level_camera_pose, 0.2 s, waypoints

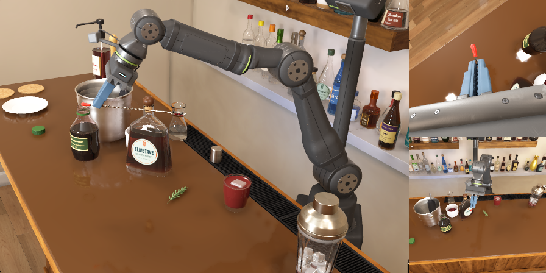R -242 485 1150, -53 84 -11, -20 0 98, 4. Camera 747, 2 44 90, 100 -4 0
R440621537447584489480500598004

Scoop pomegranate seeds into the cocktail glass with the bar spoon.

R440613550442581489480499598000
